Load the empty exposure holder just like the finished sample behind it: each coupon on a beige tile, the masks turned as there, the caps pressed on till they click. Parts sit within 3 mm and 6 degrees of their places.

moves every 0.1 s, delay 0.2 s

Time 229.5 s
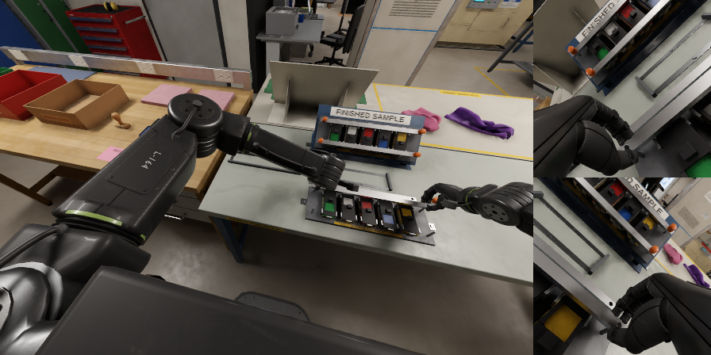C553 R622621317500600500523500597011t512527604i519550605m504550606r491536547l482535543e625548225 L539621336500600500478500403010t513474605i520451605m508451606r491465547l482465543e462551320

hold
hold
R498503499 L499504499
R498507499 L499508499t503478492i498508497m497513493r500499500
R498509499 L499509499
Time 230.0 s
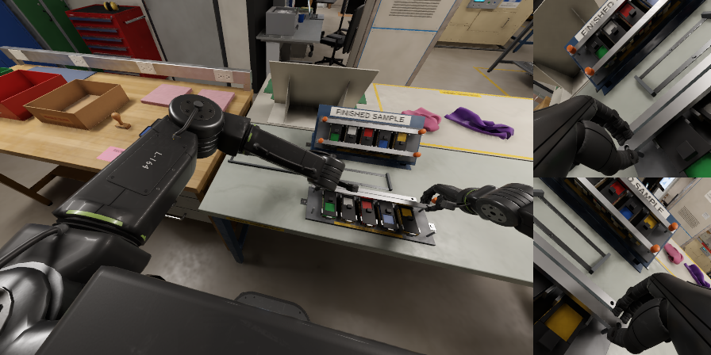C553 R622621317500600500523500597011t512527604i519550605m504550606r491536547l482535543e625548225 L539621336500600500478500403010t513474605i520451605m508451606r491465547l482465543e462551320

R499507499 L499507499
R499504499 L499504499
hold
hold
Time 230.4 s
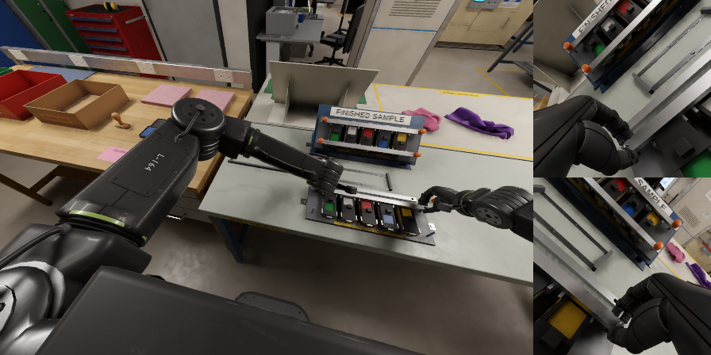C553 R622624317500600500523500597011t512527604i519550605m504550606r491536547l482535543e625549226 L539624337500600500478500403010t513474605i520451605m508451605r491464547l482465543e463553320

Rt503515495i499493498m500492497 Lt502483495i499506498m497511495
Rt501505499i500498499m500497499 L499501499t501494499i500502500m499504499
R498499500t500499500i500501500m500501500 Lt500501500i500499500m500499500
Rt500499500i500501500m500501500 Lt500501500i500499500
Rt500499500i500502500m500502500 Lt500501500i500498500m501498500
R499498499t500498500i500503500m500502500 Lt500502500i500497500m501498500
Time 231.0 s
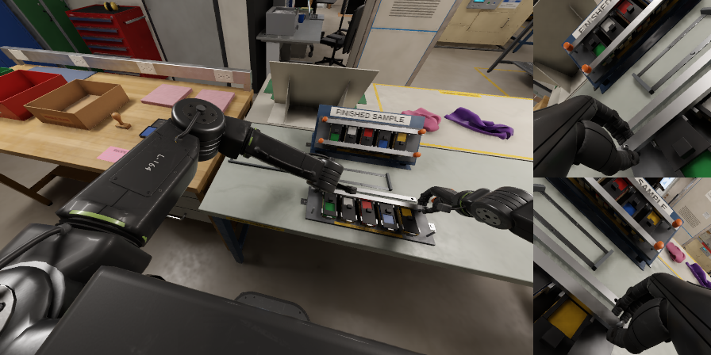C553 R622624317500600500523500597014t512525605i520551605m504551606r491536547l482535543e626549226 L539624337500600500478500403013t513476605i520450606m508450606r491464547l482465543e463553320

Rt500495500i500506500m500507500r500500501l500499501 Lt500505500i500494500m500493500r500501501l500501501
R499497499t500494500i500506500m500507499r500498503l500500502 L498498499t500507499i500492500m500491499r500502503
R499491500t501496500i500505500r500499505l500499503 L499492499t500503499m499493500r500501505l500502504
R499483502m501503500r500499503l501498503 L499483502m498496500l500501503
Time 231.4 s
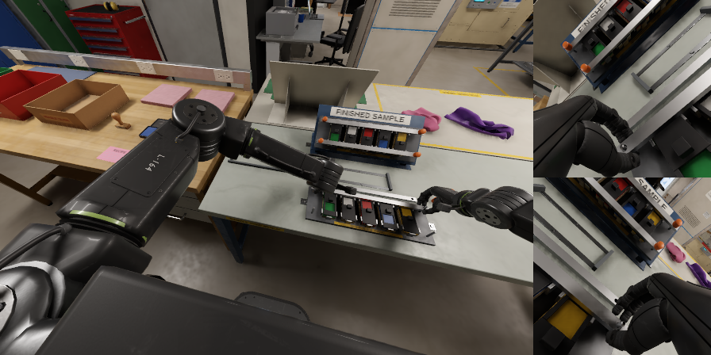C553 R622624317500600500523500597022t512522605i520556605m504556606r491535548l482535543e625549226 L539624336500600500478500403021t513480605i520446605m508446605r492465548l482465543e463553320

R500475512m501501500r500500502l501498504 L500475511m497499500r500500503l501501505
R501471522r500500502e500496508 L501470521e497483501
R502472527l500500503e498493522 L501473525r500500502l501500503e499485499
R501478525r500500502 L501478524e500489500
